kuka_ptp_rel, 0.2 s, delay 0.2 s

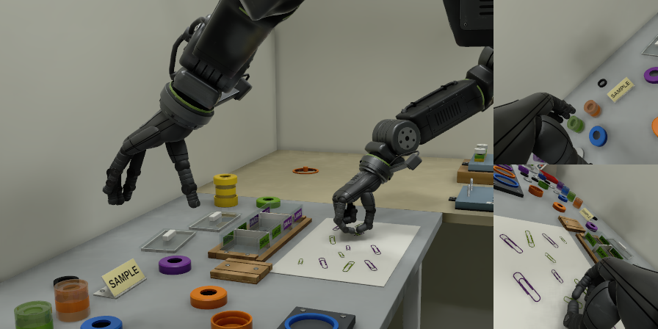R joints -9 51 -43 112 34 -29 10, 301 -153 11, -8 17 -98, 79 61 4, 0, tips 14 30 91, 16 45 92, 5 36 58, -8 34 52, -17 33 47. L joints 60 78 -90 125 31 -51 70, 439 300 182, 0 0 -100, -100 0 0, 81, tips 13 10 103, 18 -89 104, 3 -90 105, -11 -90 102, -24 -88 86. Torso joints 857. Camera 16 1004 385, 39 -90 -20, -92 -39 -3

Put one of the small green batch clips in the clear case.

R: PTP_REL {A1 5.88, A2 -6.32, A3 -1.23, A4 -2.71, A5 -0.59, A6 -5.75, A7 0.26}
L: PTP_REL {A1 0.01, A2 -0.05, A3 0.00, A4 -0.07, A5 0.04, A6 0.01, A7 -0.04}
